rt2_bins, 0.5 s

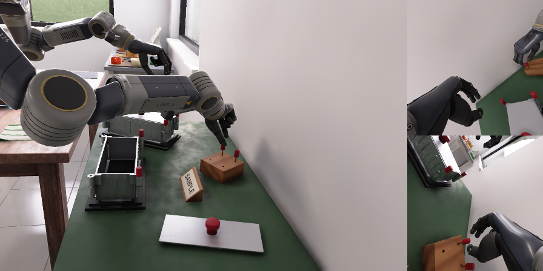R 666 4 92, 45 9 -89, 19 96 20, 22, tips 15 28 124, 24 66 125, 6 65 126, -10 41 66, -21 40 59. L 508 270 204, 39 -5 -92, -92 11 -39, 20, tips 15 -29 125, 24 -64 126, 7 -64 126, -10 -40 66, -21 -39 60. Base. Camera 421 -765 426, 22 90 -38, 98 -20 8

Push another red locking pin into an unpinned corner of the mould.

0 128 128 116 128 128 128 241 128 135 128 128 121 128 128 119 128 128 128 128 128 128 128 128 128 128 128 128 128 203 128 128 128 128 128 128 128 128 128 128 128 128 128 128 128 128 128 128
